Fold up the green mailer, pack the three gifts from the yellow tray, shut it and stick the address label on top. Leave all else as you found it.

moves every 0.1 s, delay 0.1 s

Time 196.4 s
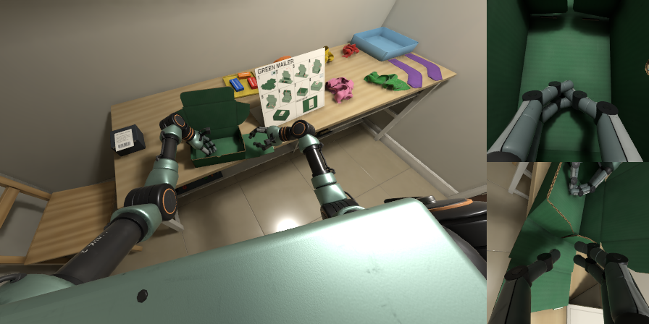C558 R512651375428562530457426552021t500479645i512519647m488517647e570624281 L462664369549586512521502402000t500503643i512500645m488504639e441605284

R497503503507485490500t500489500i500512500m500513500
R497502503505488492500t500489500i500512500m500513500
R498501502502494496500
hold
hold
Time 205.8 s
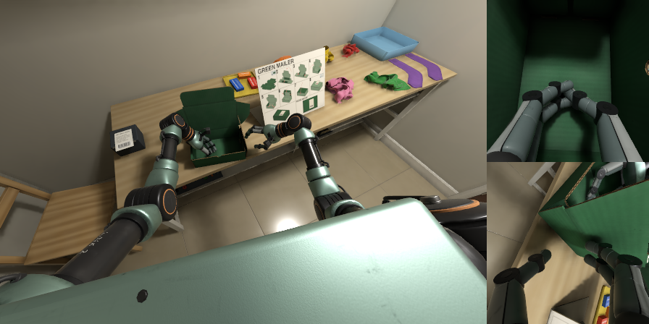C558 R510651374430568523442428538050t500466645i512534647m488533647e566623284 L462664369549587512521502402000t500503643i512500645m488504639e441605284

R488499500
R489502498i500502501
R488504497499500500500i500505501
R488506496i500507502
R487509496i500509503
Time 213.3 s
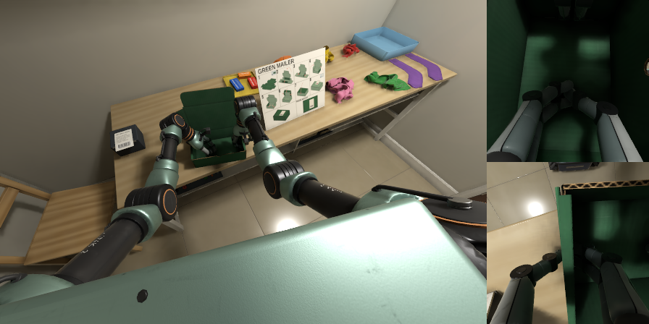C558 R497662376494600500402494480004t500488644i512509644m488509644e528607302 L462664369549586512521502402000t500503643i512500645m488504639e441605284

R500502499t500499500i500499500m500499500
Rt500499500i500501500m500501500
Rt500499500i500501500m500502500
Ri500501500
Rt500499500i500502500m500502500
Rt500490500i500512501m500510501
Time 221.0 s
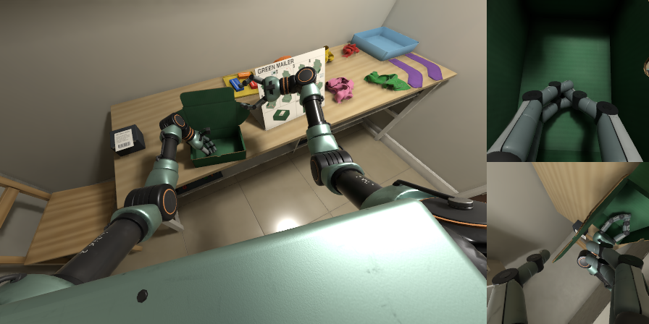C558 R497605395407533514514570430054t500464645i512535647m488535647e561606311 L462664369549586512521502402000t500503643i512500645m488504639e441605284

R472505498
R475505498502499499500
R486505499512495498500
R497505501523492497500
R504505502529490496500
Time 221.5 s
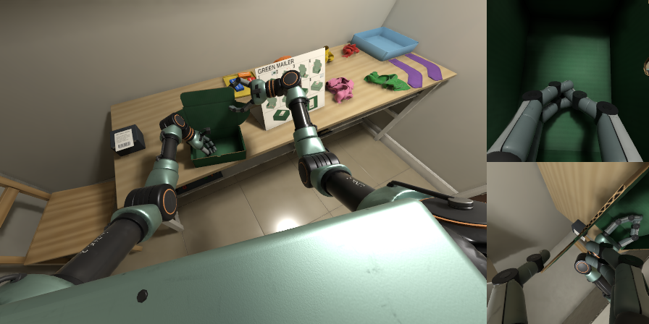C558 R487608394407533514520580444054t500464645i512535647m488535647e555607310 L462664369549586512521502402000t500503643i512500645m488504639e441605284

R505504502530489495500
R505504499529489495500
R505504496529490496500
R505506494530490496500i500499500
R506508494530489495500
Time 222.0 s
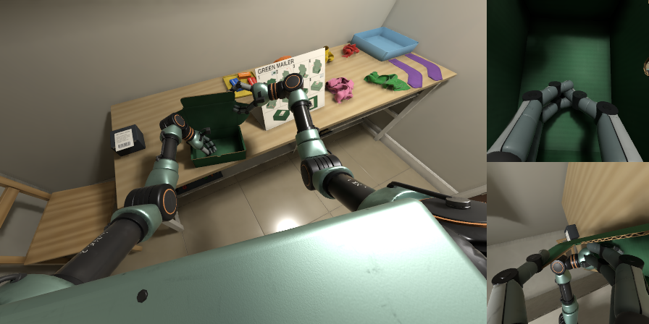C558 R490610391407533513533594498055t500463646i512536647m488535647e557609308 L462664369549586512521502402000t500503643i512500645m488504639e441605284

R505511495530489495500i500499500
R505514495529490496500
R504519496523493497500i500503500
R503525498514496498500i500506500
R502531499500500499500t500503499i500510501
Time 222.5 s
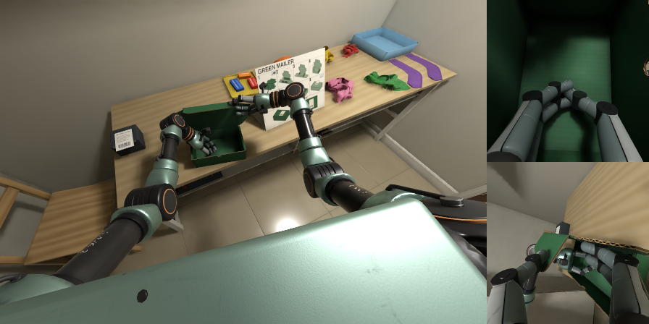C558 R492616388407533514536584540054t500460646i512527645m488535647e559612305 L462664370549586512521502402000t500503643i512500645m488504639e441605284

R500534500487505501500t500505499i500511501
R497532504477508503500t500503500i500502501m500499500
R497526506476508503500t500507500i500493500m500496500
R499510503493502500500i500491499
R502491498513496497500t500509499i500493499m500496499
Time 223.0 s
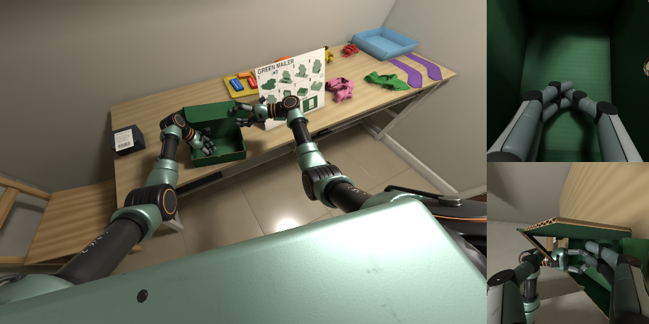C558 R491628389406533513535592517056t500458646i512531646m488533647e558613303 L462664369549586512521502402000t500503643i512500645m488504639e441605284

R506478498519494496500
R510473500516494497500t500504500i500507501m500504500
R518475501511496498500t500503500
R525479502507497499500
R532485501t500502500
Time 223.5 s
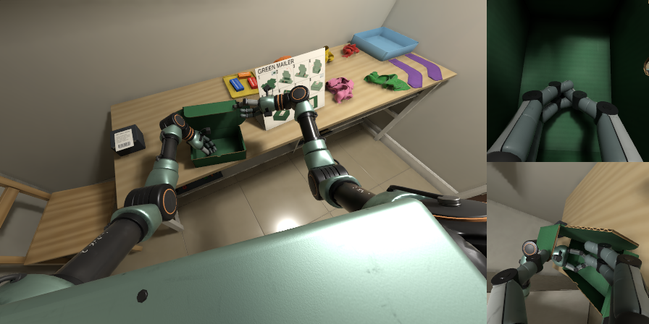C558 R499615388407534514536582544054t500463645i512535647m488535646e565612303 L462664369549586512521502402000t500503643i512500645m488504639e441605284

R537489501501500500500t500501500i500501500
R540491500t500499500
R537492500t500499500
R522496501
R507499502
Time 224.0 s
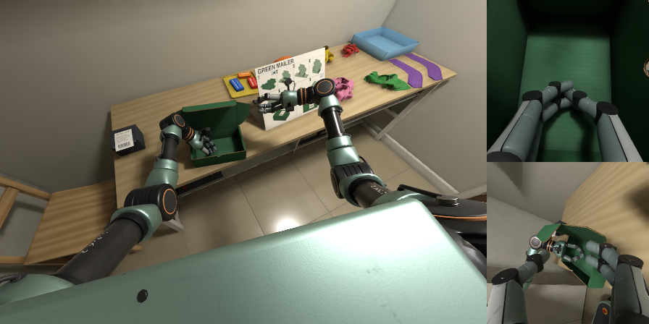C558 R517610387407534514536582545055t500464645i512535647m488535646e579609303 L461664369549587512521502402000t500503643i512500645m488504639e441605284

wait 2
R499501501
hold
R499502501
R500503501
hold
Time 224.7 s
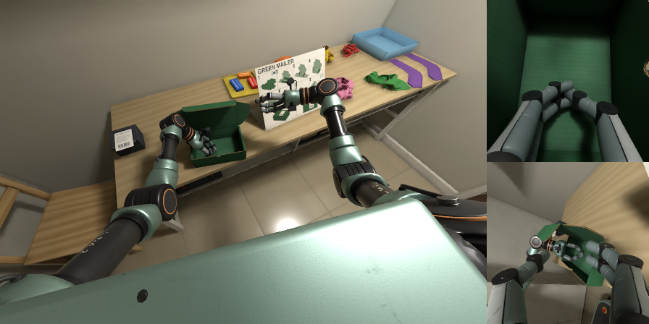C558 R518611388407533514536582545055t500464645i512535647m488535646e579609303 L462664369549586512521502402000t500503643i512500645m488504639e441605284

hold
R498507503508497499500t500501500i500498500m500499500
R497514505517495499500t500503500m500498500
R496519506523494498500t500507499i500494499m500495499
R497522506526493497500t500502500i500498500m500498500
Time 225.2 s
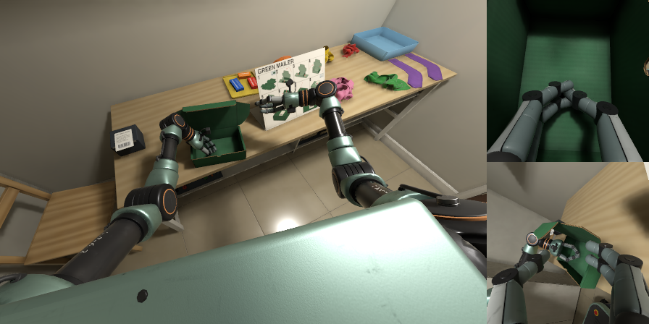C558 R517615389406532515534573559052t500465645i512534647m488534646e577610302 L462664369549586512521502402000t500503643i512500645m488504639e441605284

R497523506527493497500
R496524505528493497500
R496524504528494496500i500501500
R496524504528494495500t500499500
R496525503528494495500
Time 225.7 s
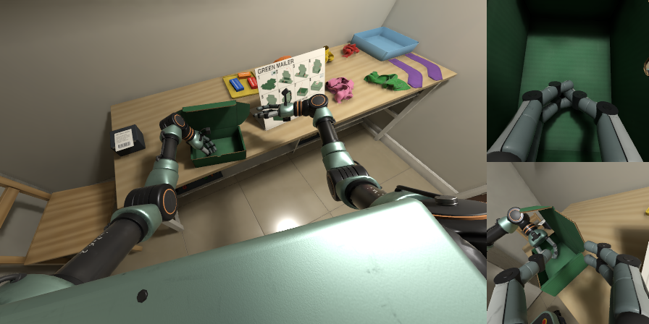C558 R516627391406529519528532590049t500467645i512533647m488533646e574612301 L462664369549586512521502402000t500503643i512500645m488504639e441605284

R496525502528494495500
R497523501524495495500
R497518503519496495500
R494511511511497497500
R492504520504499499500
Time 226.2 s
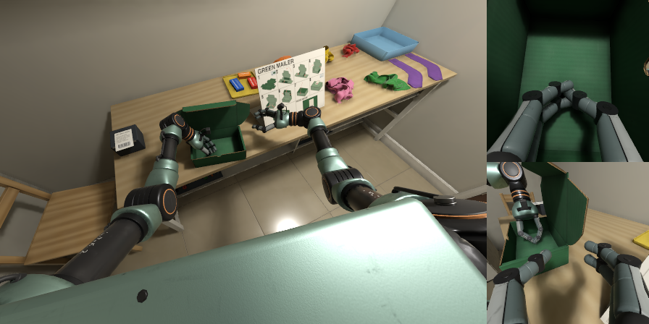C558 R515637392407528522521491597050t500466645i512533647m488533646e572613300 L462664369549586512521502402000t500503643i512500645m488504639e441605284

R491501524
R490501523
R484500511
R479500499
R476501492
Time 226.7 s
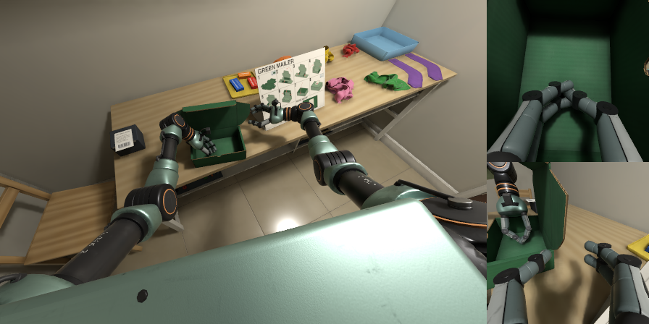C558 R508638401407528522520487597050t500466645i512533647m488533646e563607309 L462664369549586512521502402000t500503643i512500645m488504639e441605284

R478501490
R486501483501501500500
R497502474501503500500
R500502470501505500500
R496501471502506501500
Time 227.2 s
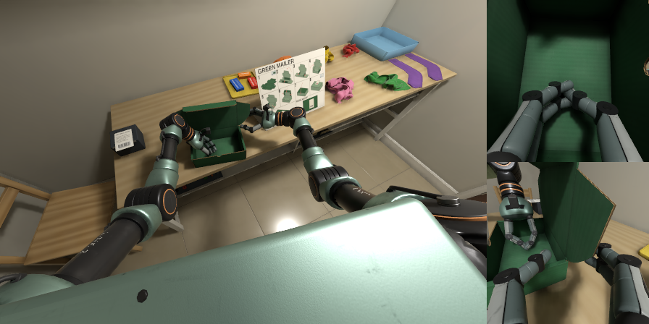C558 R501639391408528526523486596050t500466645i512533647m488533646e565618295 L462664369549586512521502402000t500503643i512500645m488504639e441605284

R487501473503508501500
R478501476503510501500i500498500
R470501481503511502500i500495500m500496500
R465501488504511501500
R463501498505511499500i500490499m500499500
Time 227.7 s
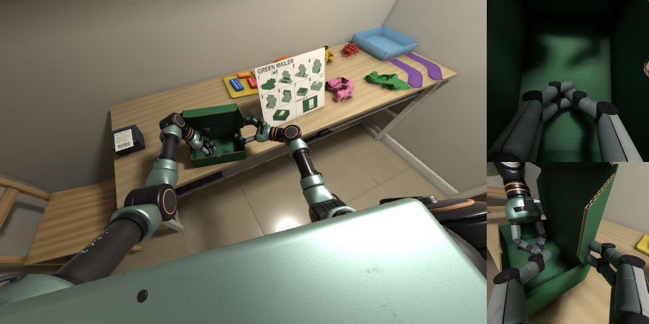C558 R492639379414525544540481590054t500466645i512541647m488533647e557627274 L461664369548587512521502402000t500503643i512500645m488504639e440605284

R464501506505509497500i500488499
R473502514503505498500i500491499
R483502518
R488502520i500498500
R490501517i500503500m500501500
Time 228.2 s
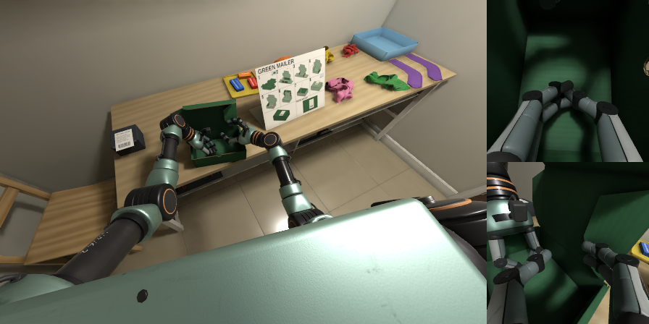C558 R480639384420524555550475583047t500466645i512528646m488532646e545626276 L462664369549586512521502402000t500503643i512500645m488504639e441605284

R499500499i500505501m500502501
R510501481m500504501
R521502477m500505501
R530501483499499500500m500502500
R539500491496492501500i500502500
